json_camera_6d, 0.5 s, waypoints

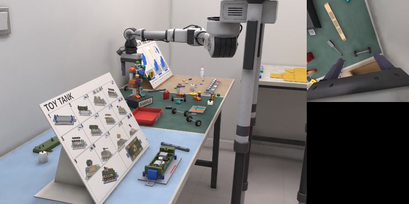R -124 -154 1990, -1 96 28, -86 -15 48, 90. Base. Camera 520, 1 -96 -28
{"arm": {"position": [-0.124, -0.154, 1.990], "rotation": [-0.505, 0.234, -0.831, -0.863, -0.152, 0.482], "gripper": 0.090}, "base": [0.000, 0.000, 0.000]}

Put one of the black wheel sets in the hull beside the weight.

{"arm": {"position": [-0.129, -0.088, 2.037], "rotation": [-0.471, 0.239, -0.849, -0.882, -0.143, 0.449], "gripper": 0.090}, "base": [0.000, 0.000, 0.000]}
